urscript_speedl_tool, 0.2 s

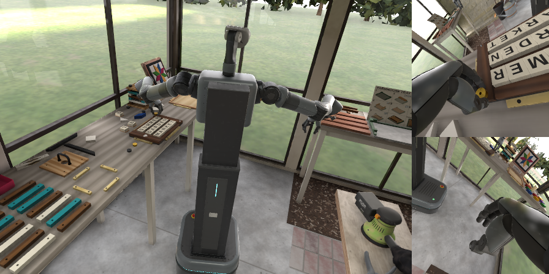R 776 806 1538, 2 100 -1, -94 2 34, 44, tips 17 17 124, 26 77 125, 6 77 124, -13 40 67. L -310 850 1748, 0 100 0, -100 0 4, 19, tips 17 -30 123, 25 -66 124, 6 -65 124, -13 -42 57. Base. Camera 1744, 4 51 86, 100 -8 0

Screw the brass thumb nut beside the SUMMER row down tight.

speedl(in_tool([0.000, 0.000, 0.000, 0.00, 0.00, 0.00]), a=5) # right
rq_move(139) # right
set_thumb([0.000, 0.000, 0.000]) # right
set_index([0.000, 0.000, 0.000]) # right
set_middle([0.000, 0.000, 0.000]) # right
set_ring([0.000, 0.000, 0.000]) # right
speedl(in_tool([-0.003, 0.003, -0.002, 0.00, -0.01, 1.38]), a=5) # left
rq_move(243) # left
set_thumb([0.000, 0.006, 0.003]) # left
set_index([0.000, 0.000, 0.000]) # left
set_middle([0.000, 0.000, 0.000]) # left
set_ring([0.000, 0.000, 0.000]) # left
set_base([0.000, 0.000, 0.00])
